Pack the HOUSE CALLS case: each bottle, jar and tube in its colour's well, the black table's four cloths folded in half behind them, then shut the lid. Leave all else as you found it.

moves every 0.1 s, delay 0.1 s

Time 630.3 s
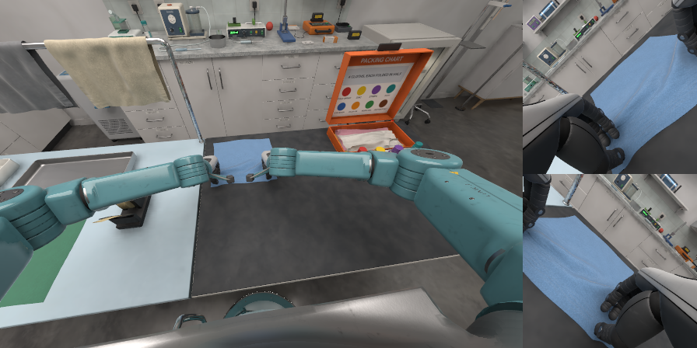C552 R505627350499600506487494599022t516531623i522569626m504568626e580569304 L458627345500600507513506401020t516467622i522432626m503432625e400567279 E492552

Rt499479502m500504500 Lt499524502i499497500m500496501
Rt499480501m500499500 Lt499524502i500503501m499502501
Rt499481501 Lt499506502i501502501m499500501
Rt499482501 Lt500493500i500505500m500501500
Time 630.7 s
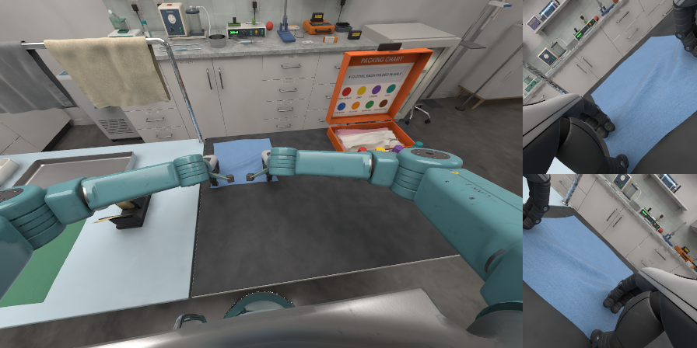C552 R505626350499600506487494599038t516522623i521575626m504576625e580569304 L458627345500600507514507401039t516476623i520422625m504422625e400567279 E492552

Rt499493502i500497499m499500500 Lt501484498i500509499m500503499
Rt500504501i500493499m500499500 Lt501487498i500508499
Rt499499501i500500499 Lt501492499i500504499m500504499
Rt500498501i500503500 L498505502t501496500m500502500
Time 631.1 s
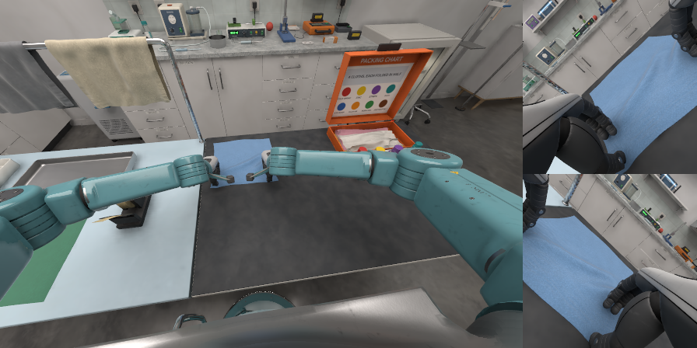C552 R505626350499600506487494599037t515521623i521572625m504575625e580569305 L459627344500600505513505401026t515469622i521430624m504425624e400567279 E492552

Rt500496501 Lt501499501i500498501
L498504502t501500501i500497501m500500501
Rt500495501 Lt500500501i500497501
R501505500m500501500 L499505501500500501500
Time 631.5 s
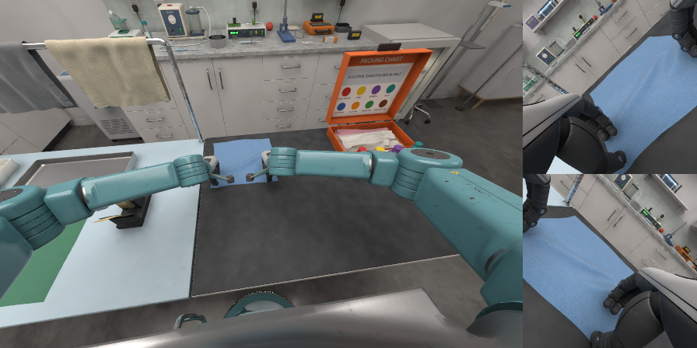C552 R505626350499600506487494599037t515522624i521574625m504574625e580569304 L458627344500600505513505401026t515469623i521429625m504427625e400567279 E492552

R501505500499500500500t500494501 Lt500501500
L499505501499500500500
R501505500498500499500t500493501 L498505501498500500500t500501500
Lt500501501i500499500
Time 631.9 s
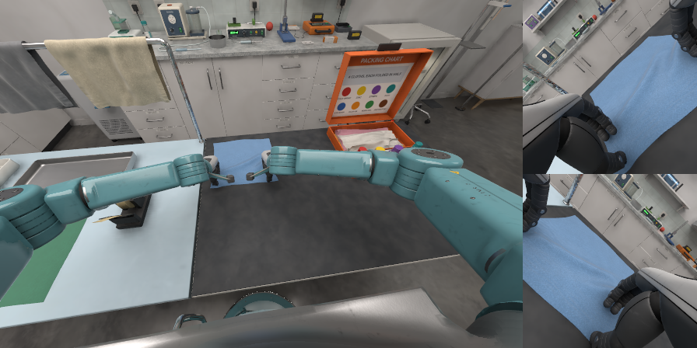C552 R505626350499600505487495599038t515521624i521574625m504575625e580569304 L459627344500600505513505401028t515470623i521428625m504426625e400566279 E492552

R500505500498499499500 L499505500498500500500
R500506499498499500500t499493501
R500506499498500500500 L499505500498500500500
R501505499498500499500t499492501 L499505500498499500500
